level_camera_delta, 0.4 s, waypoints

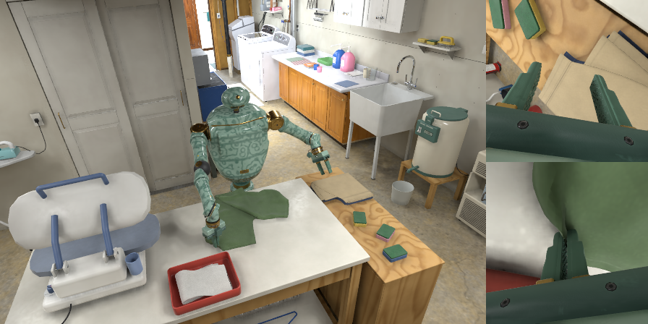R -226 1142 1131, 0 99 -10, 73 7 68, 3. L 413 1030 1552, 31 81 -49, -45 58 68, 60. Base. Camera 1162, -4 51 86, 100 8 0

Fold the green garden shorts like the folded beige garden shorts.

R500500500499500500542 L500501500 B500500500
